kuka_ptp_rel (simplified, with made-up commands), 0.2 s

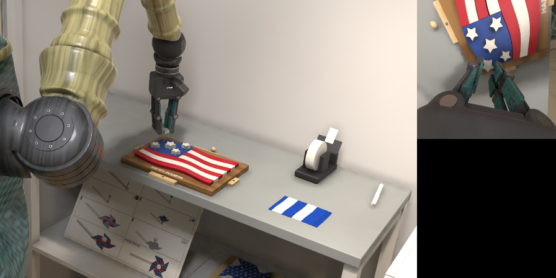R joints 137 0 -6 100 7 -36 140, 767 -274 72, 1 0 -100, -51 86 -1, 22. Torso joints 615. Camera -892 -555 782, 91 8 -40, 13 -99 10

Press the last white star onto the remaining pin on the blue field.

PTP_REL {A1 -0.87, A2 0.23, A3 0.23, A4 -0.10, A5 -0.35, A6 0.83, A7 0.29}
GRIP(0.0)
